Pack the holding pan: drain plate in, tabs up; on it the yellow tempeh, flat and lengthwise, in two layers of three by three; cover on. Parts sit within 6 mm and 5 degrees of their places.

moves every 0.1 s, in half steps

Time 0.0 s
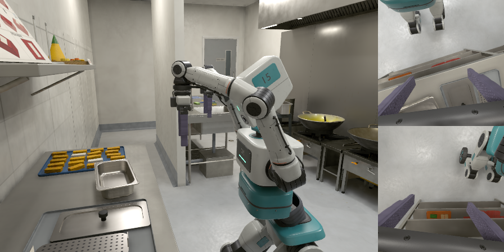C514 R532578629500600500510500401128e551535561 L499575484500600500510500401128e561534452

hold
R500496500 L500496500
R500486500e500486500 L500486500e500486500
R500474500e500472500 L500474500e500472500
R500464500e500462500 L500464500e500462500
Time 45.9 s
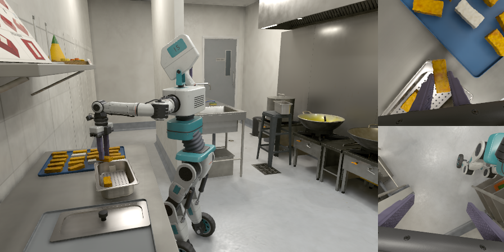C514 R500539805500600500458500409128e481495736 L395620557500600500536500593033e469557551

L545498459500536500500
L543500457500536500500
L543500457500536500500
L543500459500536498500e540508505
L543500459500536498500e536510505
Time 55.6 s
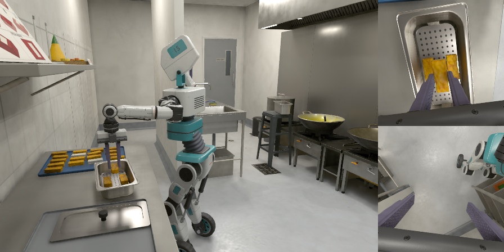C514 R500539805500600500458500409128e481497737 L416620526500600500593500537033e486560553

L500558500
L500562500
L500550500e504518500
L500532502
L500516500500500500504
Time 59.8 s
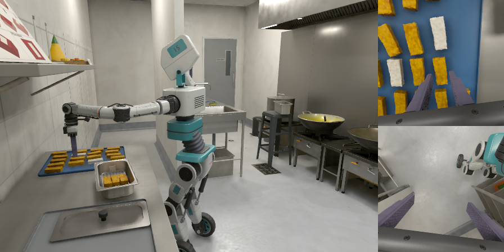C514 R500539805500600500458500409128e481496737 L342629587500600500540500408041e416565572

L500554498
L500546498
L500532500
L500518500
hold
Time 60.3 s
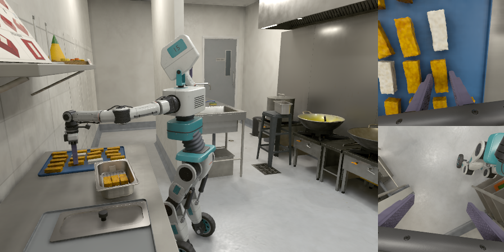C514 R500539805500600500458500409128e481496737 L342638587500600500540500408041e416567572

hold
L500500500500500500497
hold
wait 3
L500500500500500500497
hold
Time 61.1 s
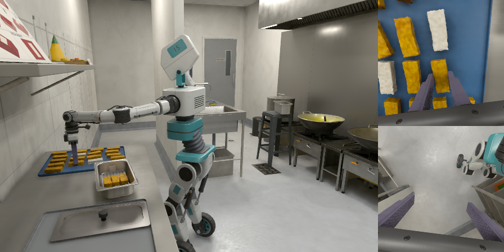C514 R500539805500600500458500409128e481496737 L342638587500600500540500408035e416567572

L500500500500500500497
hold
hold
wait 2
L500460500
L504422498500500500497
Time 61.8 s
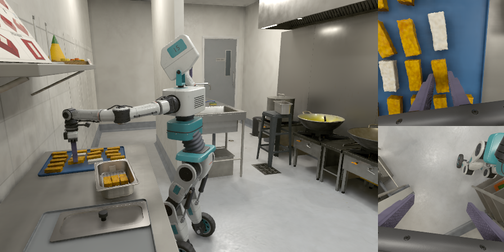C514 R500539805500600500458500409128e481496737 L342632587500600500540500408033e416566572

L521416480500496500500
L535436461498492500500
L537462455500480500500
L537484457500468500500
L545496451500464498500
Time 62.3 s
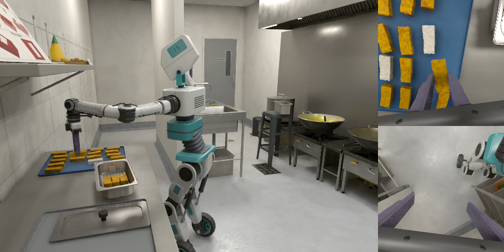C514 R500539805500600500458500409128e481496737 L352620576499600499556500417032e424563566

L556500438502464498500
L561500431502462500500
L563500429500462500500
L561500431500464500500e562502471
L561500429500464500500e560506476
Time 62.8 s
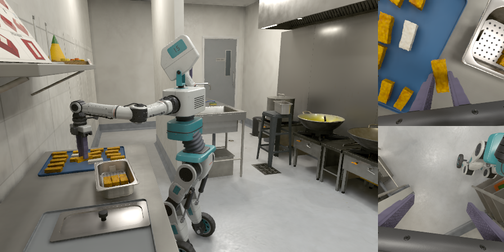C514 R500540805500600500458500409128e481496737 L368620557499600500581501442032e441562556

L563500429500464498500e559502480
L563500429500464498500e557500484
L563500429500462498500e557500488
L563500429500462498500e553502490
L561500429500464500500
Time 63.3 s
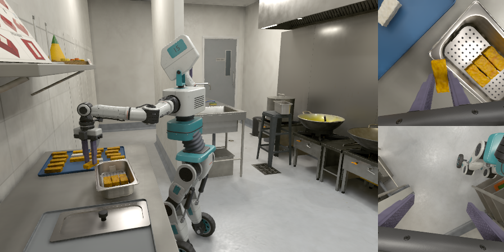C514 R500539805500600500458500409128e481496737 L385620538500600500597500474032e457563552

L561500429500464500500
L561498429498464500500
L561498429498464500500e538502497
L563500431500462498500e532504500
L563502431500462498500e528502500
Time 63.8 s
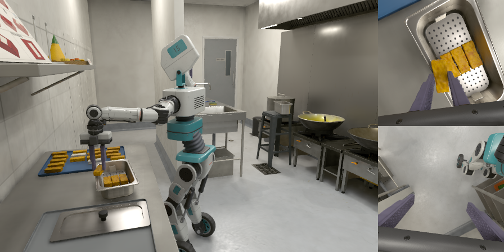C514 R500539805500600500458500409128e481496737 L401620520500600500600500506032e468563551

L561500429500464500500
L559500432500464500500
L552500440498470500500
L541500455498476500500
L522498474
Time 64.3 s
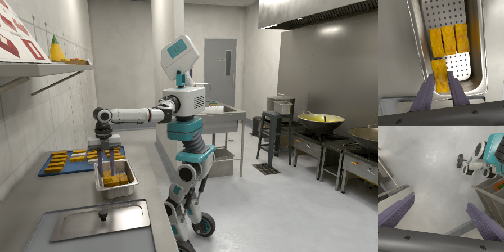C514 R500539805500600500458500409128e481496737 L416620503500600500593500536032e473562551

hold
L498500500
hold
L500506500
L500532500
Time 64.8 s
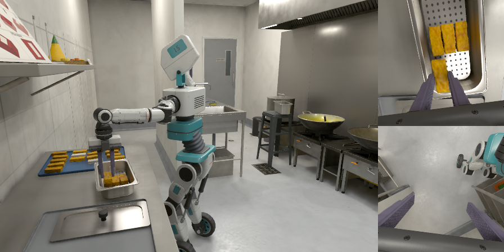C514 R500539805500600500458500409128e481496737 L416622503500600500593500536032e473562551

Re500500502 L500560500500498500500e504526500
L500566500
L500554500500500500500
L500534502
L500516500500500500504
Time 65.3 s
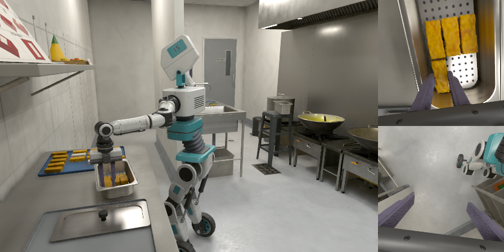C514 R500539805500600500458500409128e481496737 L416635503500600500593500537032e473567551

hold
hold
hold
hold
hold
L498460504
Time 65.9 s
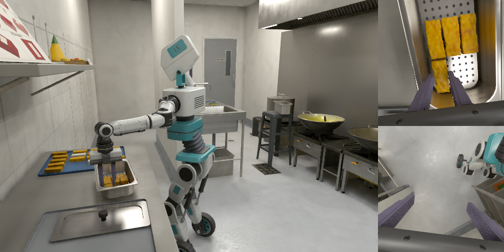C514 R500539805500600500458500409128e481496737 L416635503500600500593500537036e473567551

L493424513500502500504
L484436533500510500500e506486500
L474468552500520500500e510498501
L463488569500530500500e506502500
L456496583500536500500e500500498
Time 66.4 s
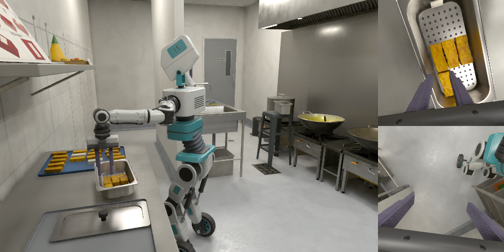C514 R500539805500600500458500409128e481496737 L409623516500600499598500520040e475564551

L450500592502538500500e494504500
L449502594502538500500e488504501
L449504596502538500500e480504499
L449504596502538500500e470500498
L449502596502538500500e466500500
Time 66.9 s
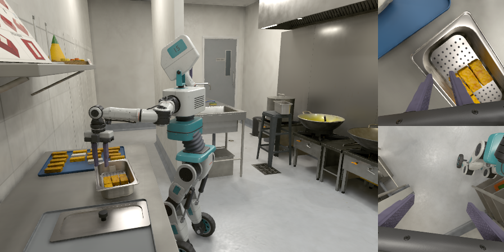C514 R500539805500600500458500409128e481496737 L395624542500600500599500484040e470564551

L449502596500538500500e458500501
L449502594500538500500e452500501
L449502594502538500500e446500504
L451502596502538500500e440500508
L449502596502538500500
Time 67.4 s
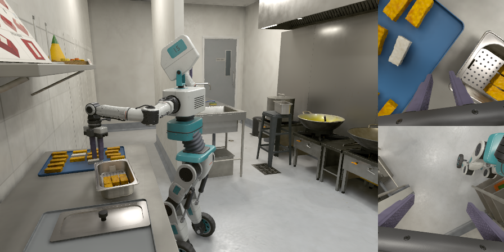C514 R500539805500600500458500409128e481497737 L382624568500600499586500449040e456564552

L449502596502538500500
L449502594500538502500
L451502594500538502500
L451502596500538500500
L449502596502538500500
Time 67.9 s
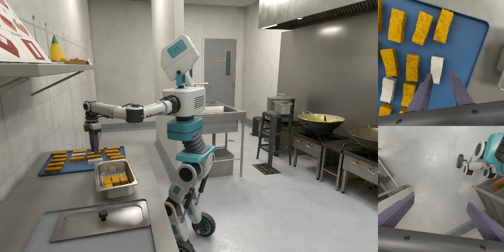C514 R500539805500600500458500409128e481496737 L369625592500600499565499424040e436563559

L448502592502536500500
L458502579500532500500
L468502562500524502500
L482500533500514502500
hold
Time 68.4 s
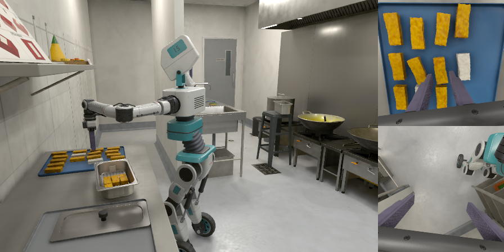C514 R500539805500600500458500409128e481496737 L359625610500600499543499410040e421564568

hold
L500500500
L500504500
L500524500
L500546500500502500500e502502496
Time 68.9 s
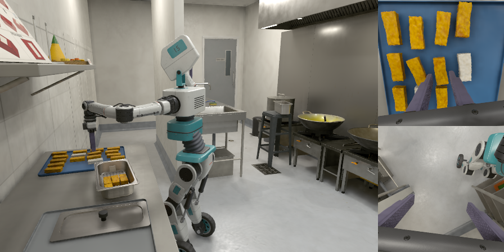C514 R500539805500600500458500409128e481496737 L359627610500600500543500410040e421564568

L500554500500504500500e502502498
L500546500e500502498
L500532500
L498516500
hold
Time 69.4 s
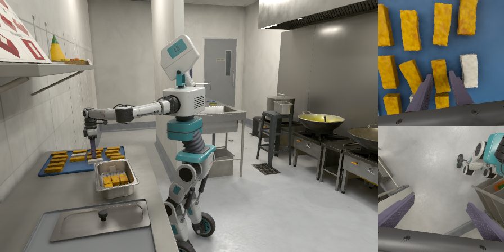C514 R500539805500600500458500409128e481496737 L359638610500600500542500409040e421565568

L500502500
L500500500500500500497
hold
L500500500
hold
L500500500500500500497
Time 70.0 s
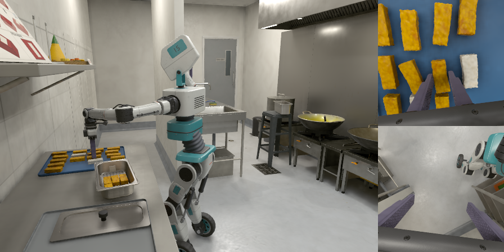C514 R500539805500600500458500409128e481496737 L359638610500600500542500409034e421565568

hold
L500500500500500500497
hold
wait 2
L500460500
L504422496
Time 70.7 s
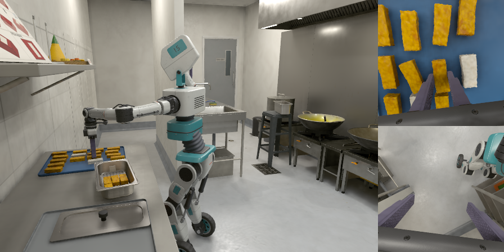C514 R500539805500600500458500409128e481496737 L359635610500600500542500409033e421565568

L518418477500496500500
L533436458500492500500
L536462449500480500500
L538484449500470500500
L546496439500464498500
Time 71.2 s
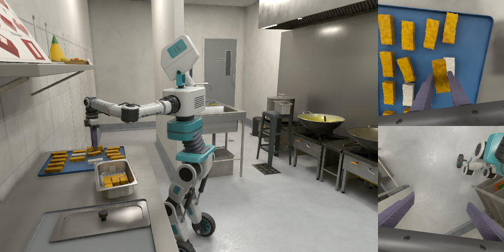C514 R500539805500600500458500409128e481496737 L367620600499600500554500416033e431563561

L557500424500462498500
L562500415500464500500
L564500415500464500500e588506470
L564500415500464498500e584508476
L562500415500464498500e581508486
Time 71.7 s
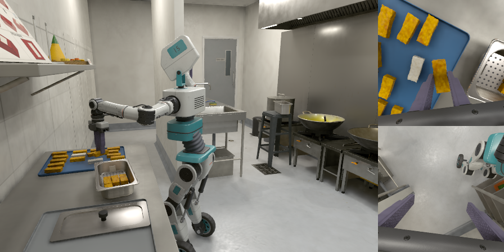C514 R500539805500600500458500409128e481497737 L383620578500600500580500440033e454564553

L562500415500464500500e582506490
L562500415500462500500e580506494
L562500415500462498500e574508499
L562500415500464498500
L562502415500464498500e562488504
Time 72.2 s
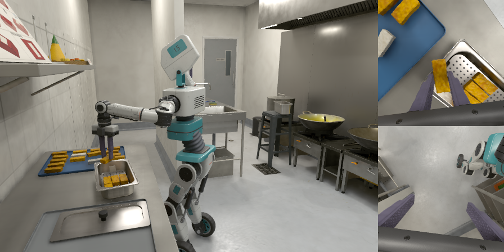C514 R500539805500600500458500409128e481496737 L399620557500600500595500468033e474566551

L562500415500464500500e561480506
L564498415498464500500
L562500413498464500500
L562500413500464500500
L562500415500464498500e529498508
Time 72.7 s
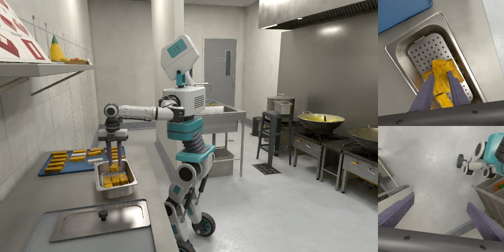C514 R500539805500600500458500409128e481496737 L417621531499600501600501505033e489562553

L562500415498462498500e523502506
L560500417498464500500e516500505
L553498430498470500500e514498505
L540498447498478500500
L522500470500488500500
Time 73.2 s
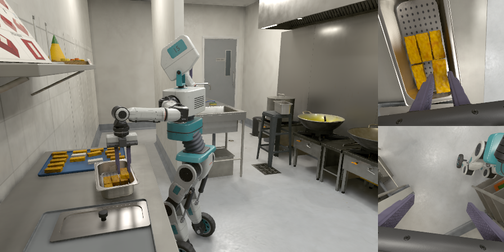C514 R500539805500600500458500409128e481497737 L432620511499600500594501535033e493562555

L507500489500496498500
hold
hold
L498532502498500500500
L498564502
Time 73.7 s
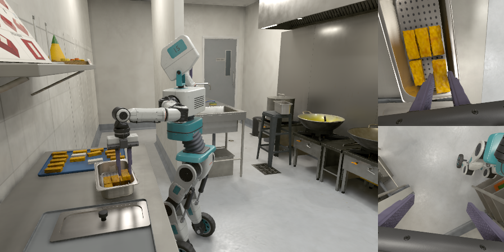C514 R500539805500600500458500409128e481497737 L433623509500600500593500537033e492563555

L498568500
L500554500e502526502
L500534502
L500518500500500500504
hold
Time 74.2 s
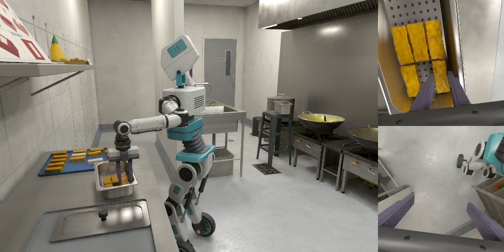C514 R500539805500600500458500409128e481496737 L433635510500600500593500537033e493568555

hold
hold
hold
hold
L496460502
L488424507500498500504
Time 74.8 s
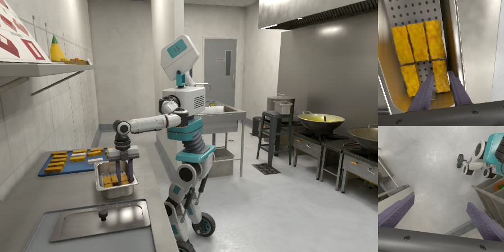C514 R500539805500600500458500409128e481496737 L433635510500600500593500537037e493566555

L469436516502490502500
L446466528502482504500e473496492
L424488536502472506500e463506491
L411498542504466506500e453508489
L403500547504466506500e447506490
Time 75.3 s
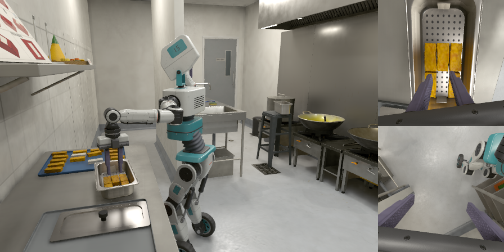C514 R500539805500600500458500409128e481496737 L417623518496600502584502555041e484564553

L401502549502466506500e445506492
L399502549503464508500e445504494
L399502549505464508500e442502496
L401502549505464508500e438502498
L401502547505466508500e434500501
